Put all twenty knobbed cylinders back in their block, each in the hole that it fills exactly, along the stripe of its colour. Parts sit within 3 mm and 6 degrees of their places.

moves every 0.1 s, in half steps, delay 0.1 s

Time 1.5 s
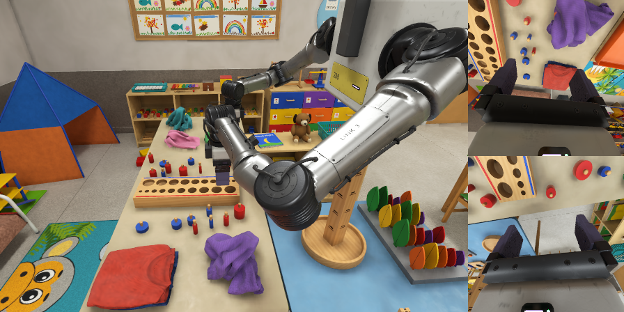C531 R499620509500600500492500600094e557571566 L491612415500600500507500400094e524572340

hold
L500500500500516500500
L500500500500544500500
L500500500500574500500
L500500500500596500500
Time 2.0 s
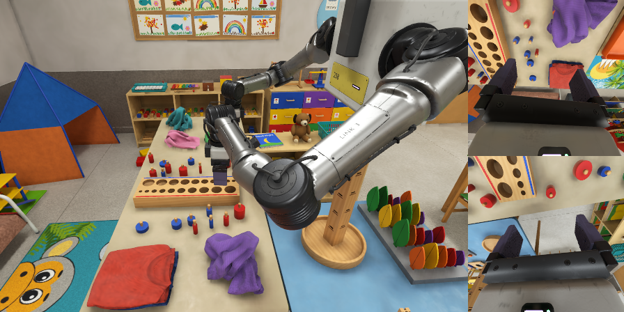C531 R499620509500600500492500600094e557571566 L491612415500600500487500401094e523571340

L500500500500608500500
L500498500500612500500
L500498500500614500500
L500500500500614500500e483464494
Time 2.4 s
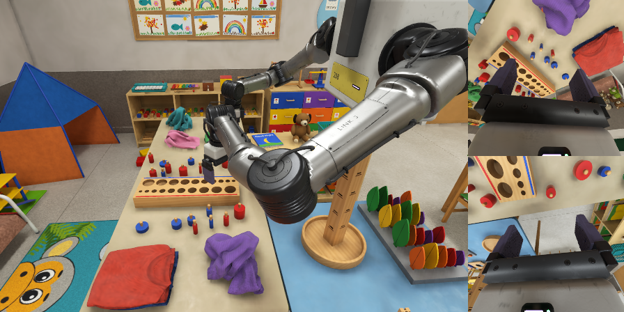C531 R499620509500600500492500600094e557571566 L491612415500600500422500437094e520565339

L500500500500614500500
L498500499500614500500
L500500500500614500500
L500500500500614500500
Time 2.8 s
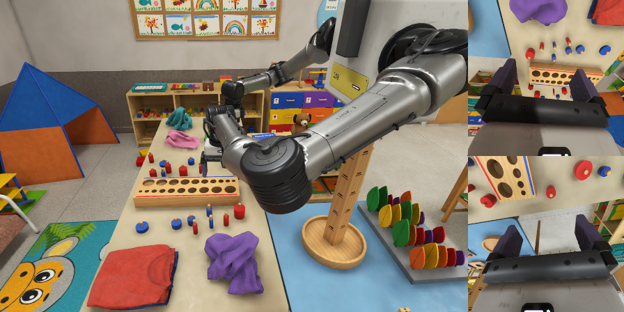C531 R499620509500600500492500600094e557571566 L491612415500600500400500503094e517558338

L500500500500614500500
L498500499500614500500
L500500500500614500500
L500498500500614500500e489468503
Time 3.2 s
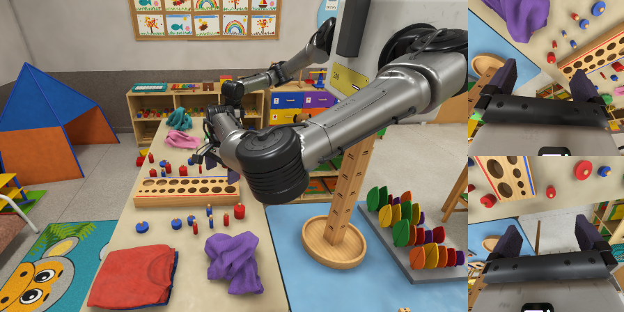C531 R499620509500600500492500600094e557571566 L491612415500600500441500581094e515553338

L500498500500602500500
L500498500500584500500
L503494497499556496500
L509482492501526492500
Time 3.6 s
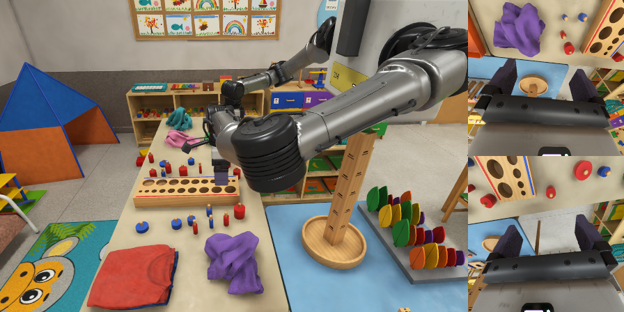C531 R499620509500600500492500600094e557571566 L491612415500600500504500600094e513548338

L512468483499506489500
L517454474498500487500
L521438467498498487500
L527426462498498487500
